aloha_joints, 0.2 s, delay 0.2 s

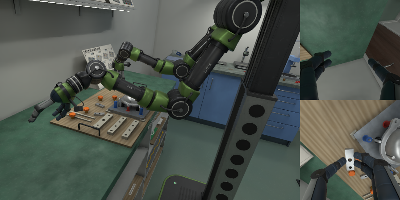R joints -18 27 82 -30 -81 -133, 660 -89 124, 1 0 -100, -85 53 -1, 16, tips 0 -17 145, 12 16 146, -12 15 147. L joints 22 16 97 -43 -61 -106, 636 523 180, 52 27 -81, 4 94 34, 89, tips 0 53 145, 12 -53 146, -12 -53 146. Torso joints 707. Base. Camera 141 983 560, 23 -88 -41, -94 -31 12
[0.380, 0.275, 1.702, -0.752, -1.070, -1.842, 0.71, 0.000, 0.053, 0.145, 0.012, -0.053, 0.146, -0.012, -0.053, 0.146, -0.318, 0.477, 1.423, -0.529, -1.418, -2.313, 0.12, 0.000, -0.017, 0.145, 0.012, 0.016, 0.146, -0.012, 0.015, 0.147, 0.707, 0.000, 0.000, 0.000]

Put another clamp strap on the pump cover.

[0.380, 0.275, 1.701, -0.751, -1.070, -1.842, 0.70, 0.000, 0.053, 0.146, 0.012, -0.052, 0.146, -0.012, -0.053, 0.146, -0.565, 0.475, 1.419, -0.677, -1.647, -1.990, 0.01, 0.000, -0.010, 0.143, 0.012, 0.011, 0.144, -0.012, 0.008, 0.144, 0.707, 0.000, 0.000, 0.000]
